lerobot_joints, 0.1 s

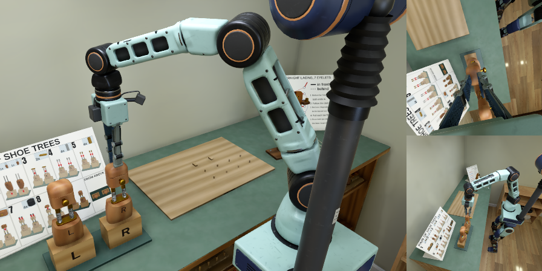R joints -43 25 -12 84 6 71 120, 464 294 313, 0 0 -100, -100 0 0, 20. Torso joints 438. Base. Camera -309 594 811, 69 -55 -47, -61 -79 3
{"j1.pos": -42.6, "j2.pos": 25.3, "j3.pos": -12.0, "j4.pos": 84.2, "j5.pos": 5.6, "j6.pos": 71.1, "j7.pos": 119.9, "grip.pos": 14, "t1.pos": 438.2, "forward.pos": 0.0, "left.pos": 0.0, "turn_left.pos": 0.0}

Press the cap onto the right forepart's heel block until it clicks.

{"j1.pos": -42.5, "j2.pos": 25.7, "j3.pos": -11.9, "j4.pos": 84.7, "j5.pos": 5.7, "j6.pos": 70.3, "j7.pos": 119.8, "grip.pos": 14, "t1.pos": 438.0, "forward.pos": 0.0, "left.pos": 0.0, "turn_left.pos": 0.0}
